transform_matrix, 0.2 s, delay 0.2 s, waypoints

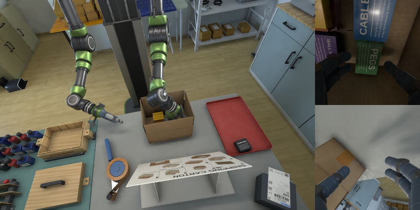R 488 -118 868, 12 63 -77, -63 -55 -55, 60, tips 0 -40 146, 12 38 147, -12 38 146. L 578 198 844, 14 0 -99, 0 100 0, 55, tips 0 37 145, 12 -36 147, -12 -35 147. Base. Camera 1008 116 1611, -61 1 -79, 15 98 -11
right matrix: 0.769 -0.628 0.119 0.488 -0.547 -0.549 0.632 -0.118 -0.331 -0.551 -0.766 0.868; gripper: 0.060; thumb: 0.000 -0.040 0.146; index: 0.012 0.038 0.147; middle: -0.012 0.038 0.146
left matrix: -0.990 0.001 0.141 0.578 0.001 1.000 0.001 0.198 -0.141 0.001 -0.990 0.844; gripper: 0.055; thumb: 0.000 0.037 0.145; index: 0.012 -0.036 0.147; middle: -0.012 -0.035 0.147
base: 0.000 0.000 0.000

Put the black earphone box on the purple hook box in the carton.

right matrix: 0.769 -0.628 0.119 0.488 -0.547 -0.550 0.631 -0.117 -0.331 -0.551 -0.766 0.869; gripper: 0.061; index: 0.012 0.039 0.147
left matrix: -0.989 0.010 0.144 0.578 0.010 1.000 -0.002 0.198 -0.144 0.000 -0.990 0.949; middle: -0.012 -0.036 0.147
